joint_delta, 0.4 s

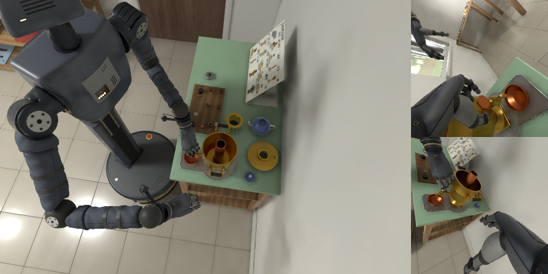R joints 29 38 -34 97 66 -69 -33, 520 -171 268, 0 0 -100, 46 89 0, 96, tips 15 -12 123, 21 106 124, 4 106 125, -13 107 122, -28 104 102. L joints -11 16 -25 112 17 -49 -51, 412 93 155, 43 17 -89, -39 92 -2, 32, tips 15 -14 124, 15 -79 125, 6 -44 74, -10 -40 63, -22 -40 58. Torso joints 885. Base. Camera 675 -268 1313, -20 35 -92, 85 52 1

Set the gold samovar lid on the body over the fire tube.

Rt500500500i500500500r500500500 L506496511568497424512500t500500500i500500500m500500500r500500502l501500501 B500500500
